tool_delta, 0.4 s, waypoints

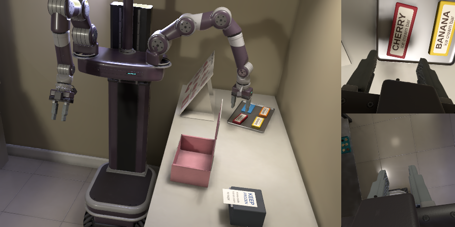R -441 763 1340, -7 87 -49, -99 0 14, 35. L 425 769 1593, 9 98 15, 85 0 -52, 67. Base. Camera 1667, 4 46 89, 100 -8 0

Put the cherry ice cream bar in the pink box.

R500499500 L526503581500500503492 B500500500
